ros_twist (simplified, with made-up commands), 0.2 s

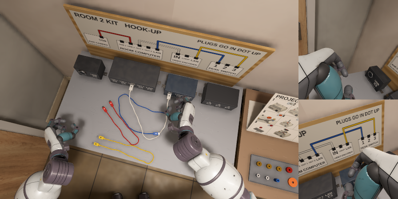R 614 -372 269, 58 41 -71, 56 -83 -2, 8, tips 24 38 133, 26 79 135, 8 54 93. L 610 107 271, 60 -39 -69, -54 -84 1, 14, tips 24 -34 134, 26 -82 136, 9 -55 93. Base. Camera 402 -226 1160, 28 -5 -96, -17 -99 0

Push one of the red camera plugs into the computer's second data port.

right_twist: {linear: {x: 0.000, y: 0.000, z: 0.000}, angular: {x: 0.00, y: 0.00, z: 0.00}}
right_gripper: {position: 0.008}
right_thumb: {thumb_x: 0.000, thumb_y: 0.000, thumb_z: 0.000}
right_index: {index_x: 0.000, index_y: 0.000, index_z: 0.000}
right_middle: {middle_x: 0.000, middle_y: 0.000, middle_z: 0.000}
left_twist: {linear: {x: 0.000, y: 0.000, z: 0.000}, angular: {x: 0.00, y: 0.00, z: 0.00}}
left_gripper: {position: 0.013}
left_thumb: {thumb_x: 0.000, thumb_y: 0.000, thumb_z: 0.000}
left_index: {index_x: 0.000, index_y: 0.000, index_z: 0.000}
left_middle: {middle_x: 0.000, middle_y: 0.000, middle_z: 0.000}
cmd_vel: {linear: {x: -0.129, y: -0.142}, angular: {z: 0.39}}
